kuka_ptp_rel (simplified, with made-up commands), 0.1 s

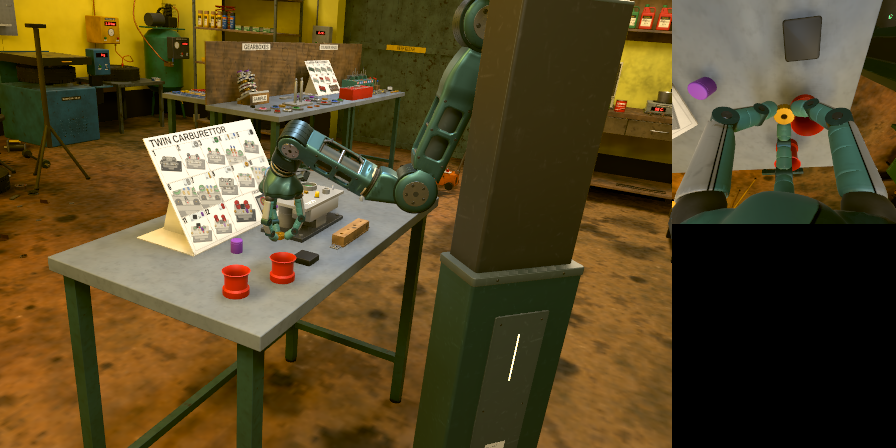R joints -68 10 106 -34 -92 -129, 281 328 90, 0 0 -100, -99 -15 0, 19, tips 0 -18 152, 16 9 152, -15 9 153. Torso joints 816. Base. Camera -829 619 545, 87 -34 -35, -34 -94 7

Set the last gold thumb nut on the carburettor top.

PTP_REL {A1 0.42, A2 0.06, A3 0.00, A4 0.20, A5 0.13, A6 -0.34}
GRIP(4.6)
